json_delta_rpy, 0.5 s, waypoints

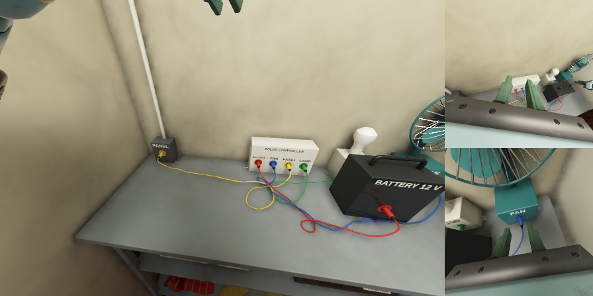R 614 -658 995, 68 1 -74, -1 -100 -2, 34. L 551 46 1364, 78 -38 -49, -44 -90 0, 28. Base. Camera 214 11 1295, 83 10 -54, 12 -99 0

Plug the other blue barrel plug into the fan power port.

{"right": {"position": {"x": -18.7, "y": 0.6, "z": 36.5}, "rotation": {"roll": -0.6, "pitch": 1.2, "yaw": 0.5}}, "left": {"position": {"x": 0.5, "y": 0.0, "z": -0.5}}}
